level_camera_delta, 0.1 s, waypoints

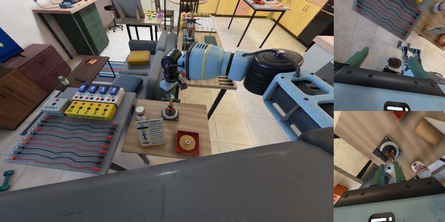R 22 458 419, 0 100 -1, -65 0 -76, 26. L -458 141 64, 0 100 0, 99 0 16, 110. Base. Head -9 55. Camera 651, 0 82 57, 100 0 0

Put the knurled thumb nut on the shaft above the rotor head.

R500506500500500500488 L500501500500500500500 B500500500 E501500
